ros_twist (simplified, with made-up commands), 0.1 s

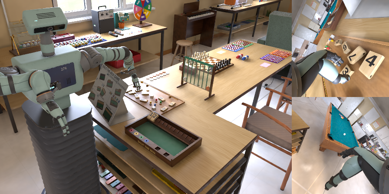R 433 -173 382, 0 0 -100, 100 0 0, 81, tips 13 -10 103, 20 89 104, 5 90 105. L -102 698 42, 4 17 -99, -98 21 0, 38, tips 13 -14 104, 20 -64 105, 5 -65 105. Base. Camera 1228 -469 973, -63 60 -50, 69 73 1

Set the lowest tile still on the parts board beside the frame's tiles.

right_twist: {linear: {x: 0.000, y: 0.000, z: 0.000}, angular: {x: 0.00, y: 0.00, z: 0.00}}
right_gripper: {position: 0.081}
right_thumb: {thumb_x: 0.000, thumb_y: 0.000, thumb_z: 0.000}
right_index: {index_x: 0.000, index_y: 0.000, index_z: 0.000}
right_middle: {middle_x: 0.000, middle_y: 0.000, middle_z: 0.000}
left_twist: {linear: {x: -0.003, y: 0.000, z: -0.045}, angular: {x: 0.00, y: 0.00, z: 0.00}}
left_gripper: {position: 0.038}
left_thumb: {thumb_x: 0.000, thumb_y: 0.000, thumb_z: 0.000}
left_index: {index_x: 0.000, index_y: 0.000, index_z: 0.000}
left_middle: {middle_x: 0.000, middle_y: 0.000, middle_z: 0.000}
cmd_vel: {linear: {x: 0.000, y: 0.000}, angular: {z: 0.00}}
